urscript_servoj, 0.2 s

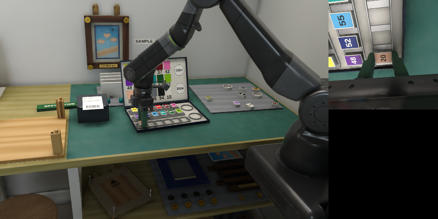R joints -51 60 74 0 47 135, 472 402 824, 0 0 -100, -99 -11 0, 33. Torso joints 488. Base. Camera -512 598 1382, 86 -25 -45, -25 -97 5
servoj([-0.8858, 1.0387, 1.2842, -0.0029, 0.8210, 2.3500])
rq_move(179)
set_torso([0.488])
set_base([0.000, 0.000, 0.0000])

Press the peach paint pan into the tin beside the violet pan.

servoj([-0.8863, 1.0328, 1.2930, -0.0042, 0.8167, 2.3514])
rq_move(156)
set_torso([0.486])
set_base([0.000, 0.000, 0.0001])
